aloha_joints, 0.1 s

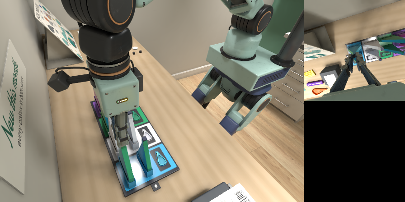R joints -7 54 30 51 -24 80 30, 645 216 205, 0 0 -100, 0 -100 0, 11. Torso joints 352. Base. Camera 699 458 543, -35 -64 -68, -89 45 3
[-0.117, 0.942, 0.528, 0.888, -0.427, 1.400, 0.529, 0.08, 0.352, 0.000, 0.000, 0.000]

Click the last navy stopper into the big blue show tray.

[-0.116, 0.942, 0.527, 0.894, -0.427, 1.393, 0.530, 0.06, 0.352, 0.000, 0.000, 0.000]
